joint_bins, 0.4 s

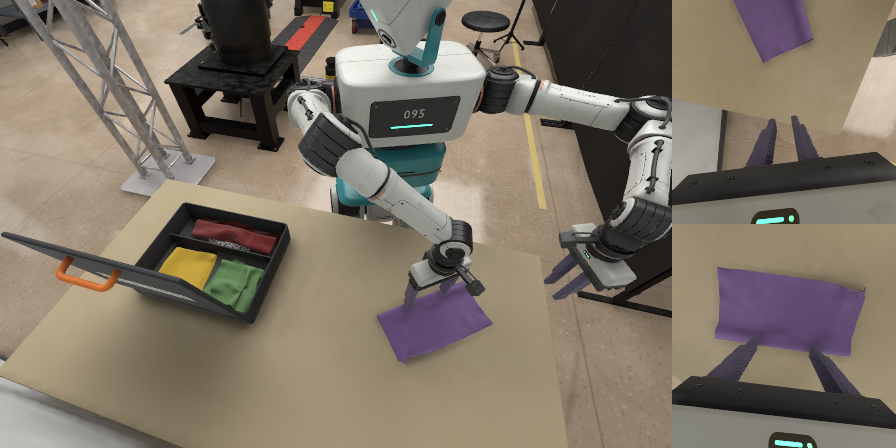R joints 111 -4 -131 85 -60 53 56, 439 22 39, 0 0 -100, 26 -96 0, 96. L joints 96 55 -98 96 93 -87 -49, 485 303 117, 0 0 -100, -100 -1 0, 28. Torso joints 396. Base. Camera 746 -230 780, -61 4 -79, 10 99 -2

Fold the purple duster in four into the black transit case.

125 127 126 127 126 125 129 191 128 128 128 128 128 128 128 56 128 128 128 128
